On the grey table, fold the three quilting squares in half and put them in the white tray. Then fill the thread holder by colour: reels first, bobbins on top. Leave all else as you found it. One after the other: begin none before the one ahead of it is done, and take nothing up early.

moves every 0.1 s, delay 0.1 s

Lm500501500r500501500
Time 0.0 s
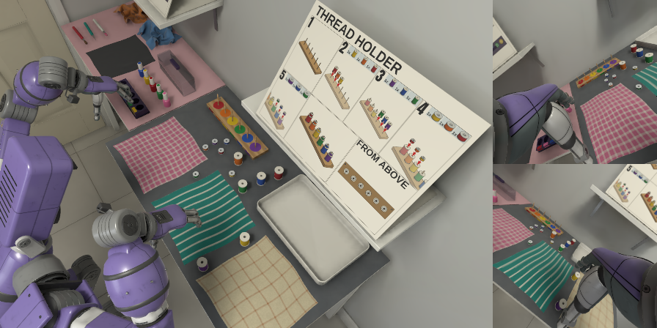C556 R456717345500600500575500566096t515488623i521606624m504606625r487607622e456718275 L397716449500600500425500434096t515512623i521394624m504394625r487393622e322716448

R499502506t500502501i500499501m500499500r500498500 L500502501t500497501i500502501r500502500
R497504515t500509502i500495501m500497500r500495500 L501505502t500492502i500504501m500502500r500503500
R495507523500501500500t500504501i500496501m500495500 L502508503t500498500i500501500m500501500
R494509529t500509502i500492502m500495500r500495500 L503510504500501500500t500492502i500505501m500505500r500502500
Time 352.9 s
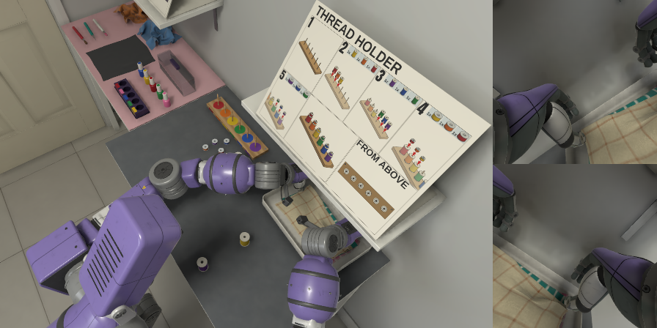C556 R576749359522596514581473552037t515521624i521573625m504573626r487574622e525731270 L550749400523596515419527448038t515480625i521427626m504427626r488426622e446728391

R490493492498500503500i500503500m500503500 L488492491498500503500
R493495495 L492495495499500502500
hold
hold
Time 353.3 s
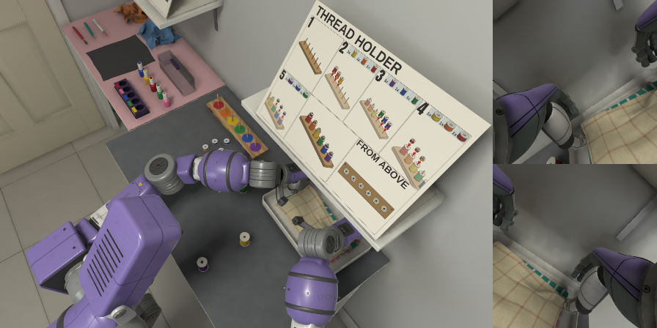C556 R571746356519597512582477552044t515517624i521576625m504576626r487577622e525729267 L545746397520597512418523448044t515483625i521424626m504423626r488423622e444724392

hold
L495501497499500501500t500503500i500497500m500497500r500497500
L490502494499500502500t500501500i500499500m500499500r500499500
L486504491498500503500t500506500i500494500m500494500r500494500
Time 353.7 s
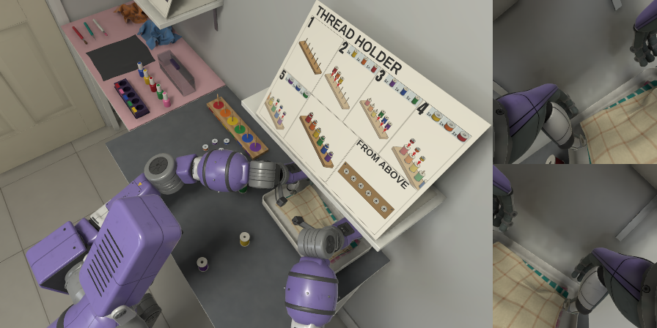C556 R572746356519597512582477552045t515517624i521576625m504576626r487577622e525729267 L544746396519598512418522448047t515484625i521422626m504422626r488421622e443724393

L484506490498500503500t500502500i500498500m500499500r500498500
L481507488498500504500t500506500i500494500m500494500r500494500
L479507488498500504500t500502500i500498500m500498500r500498500
L479507487497500504500t501506500i500494500m500494500r500494500e489499509
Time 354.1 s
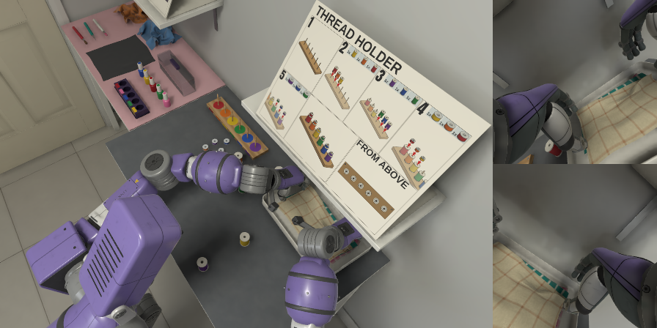C556 R571746356519597512582477552045t515517624i521576625m504576626r487577622e525729267 L536749391514599509417517447057t514489625i521417626m504417626r487416622e440725396

L479508488497500504500t501502500i500498500m500498500r500498500
L480509488497500505500t500505500i500495500m500495500r500495500
L482510489497500505500i500497500r500497500
L486509491498500504500t500504500i500497500m500496500r500497500
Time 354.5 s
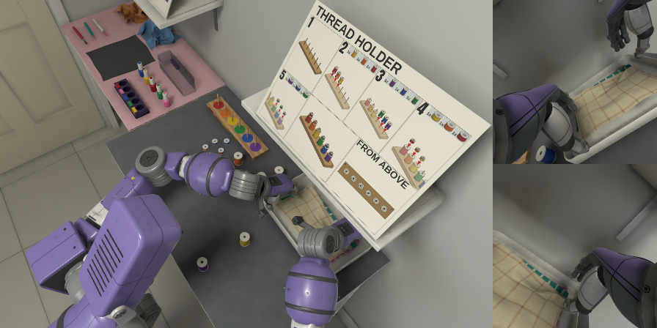C556 R571746356519597512582477552045t515517624i521576625m504576626r487577622e525729267 L528752386508600505416510447066t515493625i521412626m503413626r487412622e436725400

L489508492498500503500t500503500i500498500r500498500
L491509494498500504500r500498500
L492510496498500504500t500502500i500498500m501498500r500498500
L494511496498500504500
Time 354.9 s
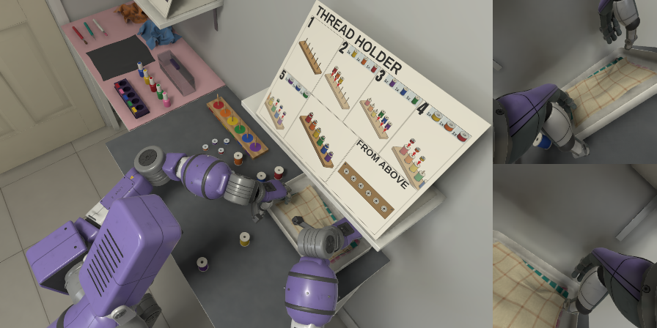C556 R571746356519597512582477552045t515517624i521576625m504576626r487577622e525729267 L523756383503600502416504446072t515497625i521410626m504410626r487409622e434727401

L495511497498500503500
L496511497498500503500
L496511498498500503500
L497510498
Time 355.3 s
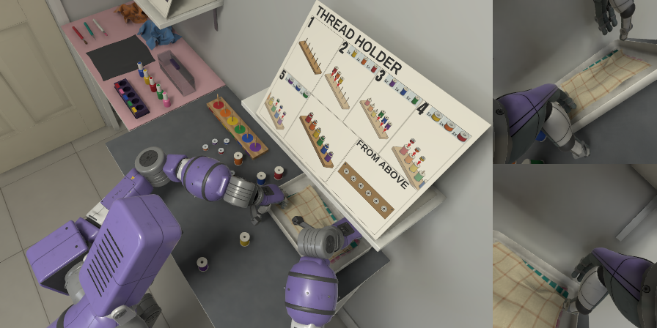C556 R571746356519597512582477552045t515517624i521576625m504576626r487577622e525729267 L520761382499600499416499446074t515498625i521409626m504408626r487408622e434729402

L498508499499500501500
L499507499e499501501
L500506500e500498500
L500504500e500499500
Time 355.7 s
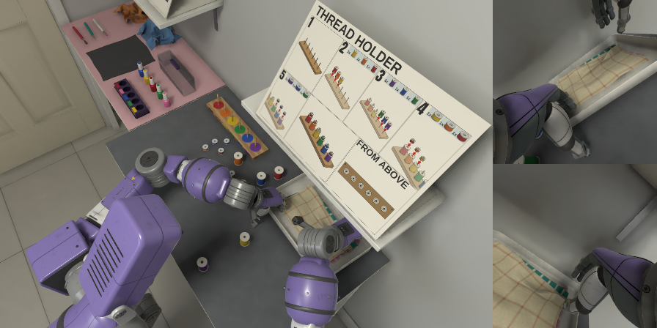C556 R571746356519597512582477552045t515517624i521576625m504576626r487577622e525729267 L520764381497600498416497446074t515498625i521409626m504408626r487408622e434731402

L500504500
L500505500
L500504500
L500502500
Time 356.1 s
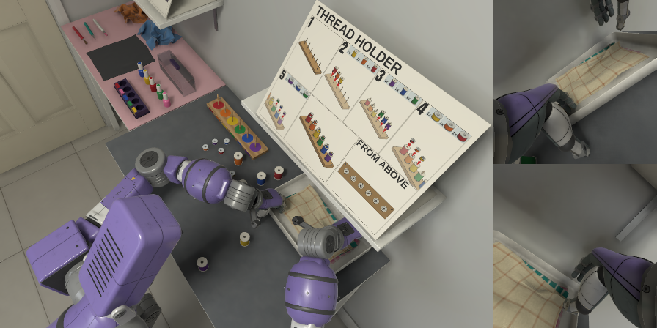C556 R572746356519597512582477552045t515517624i521576625m504576626r487577622e525729267 L520766381497600498416497446074t515498625i521409626m504408626r487408622e433731403

hold
hold
L500501500m499500499
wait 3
L501499502
L501498503i500499499
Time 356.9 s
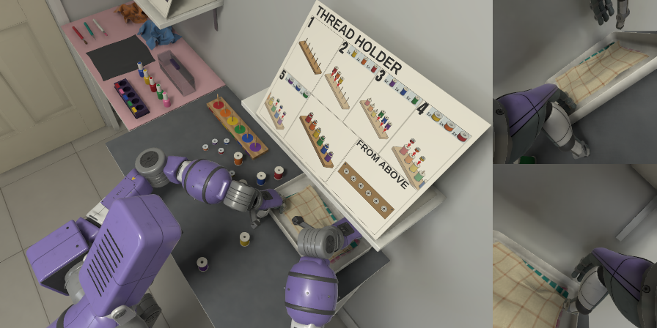C556 R571746356519597512582477552045t515517624i521576625m504576626r487577622e525729267 L520767381497600498416497446075t515498625i521409626m503408625r487408622e433731403

L502498503
L502499503
L502500502
L501501502i500500501
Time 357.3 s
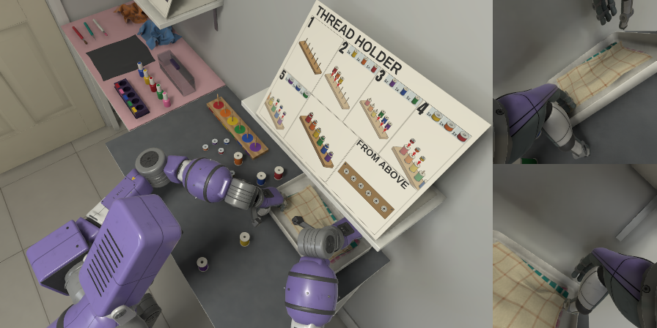C556 R572746356519597512582477552045t515517624i521576625m504576626r487577622e525729267 L520766383497600498416497446075t515498625i521408625m503408625r487408622e433731402

L501501501
L500502501
L500502500i500501500
L500502500
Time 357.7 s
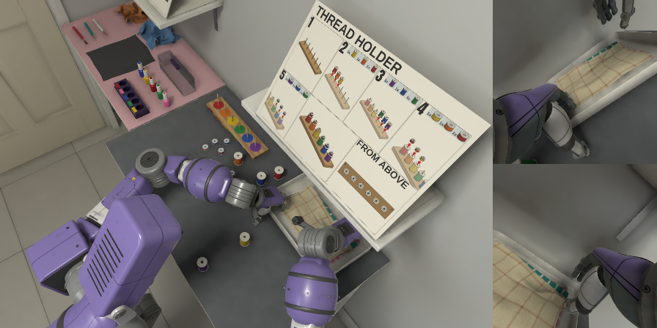C556 R571746356519597512582477552045t515517624i521576625m504576626r487577622e525729267 L521766383497600498416497446075t515498625i521408626m503408625r487408622e433731402

hold
Lm501500501
hold
L501502501
L502502501m500499500
L502502501
L503502502i499500499
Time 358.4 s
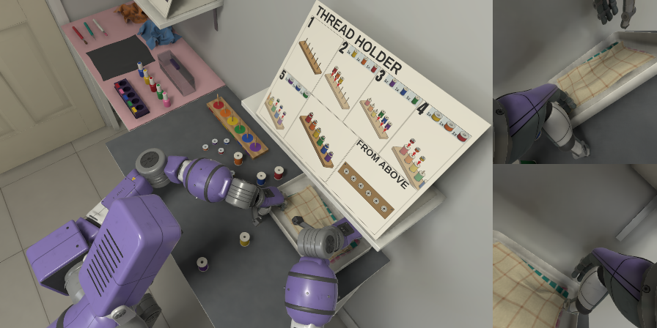C556 R571746356519597512582477552045t515517624i521576625m504576626r487577622e525729267 L521766383498600499416497446074t515498625i521408626m504409625r487408622e434731402

L503502502
L503502502
L503501502m500498501
L503501502i501500501
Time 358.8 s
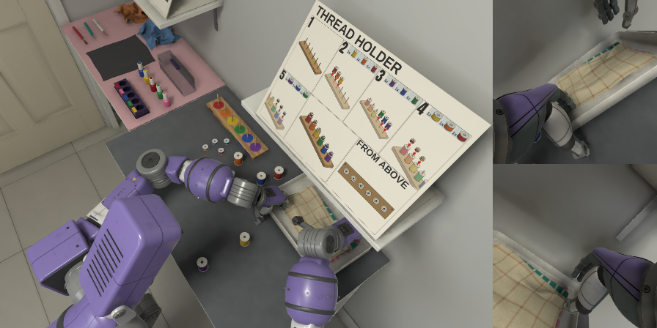C556 R571746356519597512582477552045t515517624i521576625m504576626r487577622e525729267 L522767384498600499416497446074t515498625i520409625m504409625r487408622e434732402

L504501502
L504501503
L504501503
L504500502
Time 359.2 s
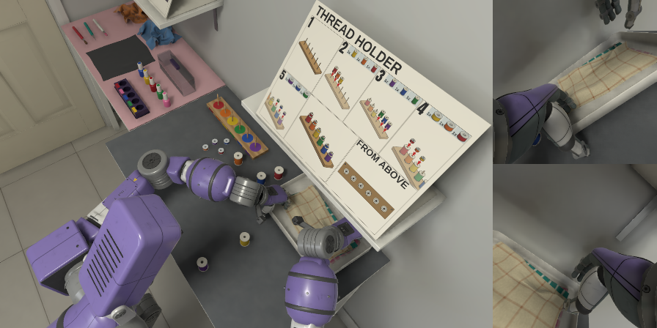C556 R571746356519597512582477552045t515517624i521576625m504576626r487577622e525729267 L524766385498600499416497446075t515498625i521408626m504408626r487408622e435732401

L503500502
L503500502m500499500
hold
L501500500
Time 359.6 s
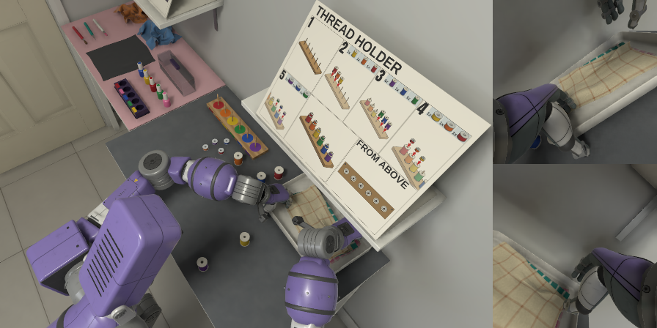C556 R571746356519597512582477552045t515517624i521576625m504576626r487577622e525729267 L525766386497600498416497446075t515498625i521409626m504408626r487408622e436732401

hold
hold
R501503501t500502500i500499500m500499500r500499500 L500499500
R503505502499500501500t500503500i500497500m500497500r500497500 L500497500
R504508503t500504500m500498500 L500495500m500501500
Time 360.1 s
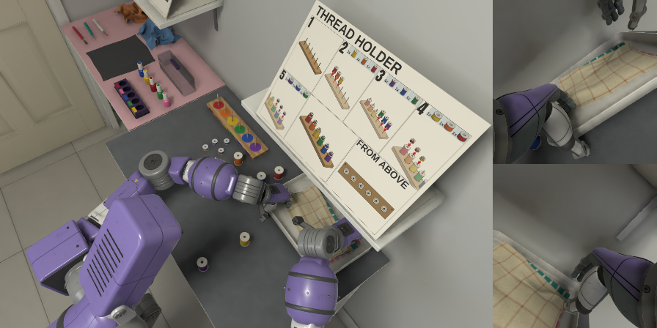C556 R572747356519597512582477552043t515518624i521576625m504576626r487576622e525729267 L525766386497600498416497446075t515498625i521409626m504407626r487408622e436732400

R505508503499500502500t500502500m500498500r500497500 L500493500
R505510502t500502500i500498500 L500492500501500499500
R505510502499500502500t500506499i500496499m500497499r500498500 L500492500
R505511503499500502500t500499500i500499500m500499500 L501491501501500498500
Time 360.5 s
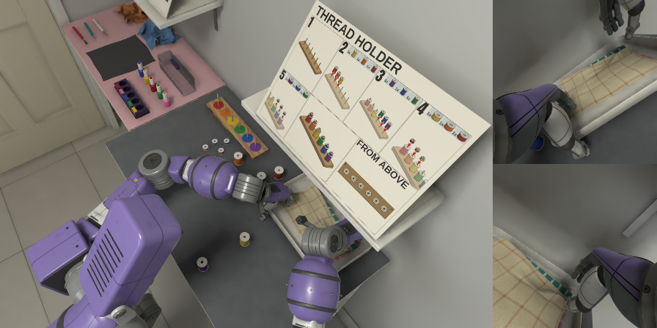C556 R574750357517598511583480553037t515521624i521573625m504573626r487573622e525730269 L525763386498600499416498446075t515498625i521409626m504408626r487408622e436730400

R505511503499500502500t500503500i500498500m500498500r500498500 L503490503501500498500i500501500m500502500r500501500
R504511502499500502500t500500501m500498500 L505489505502500497500t500498500m500501500
R503509501t500502500m500499500 L508488506502500496500t500494500i500503500m500502499r500503500
R501508500499500501500t500507499i500496499m500498499r500499500 L510487507503500496500t500497500m500502500
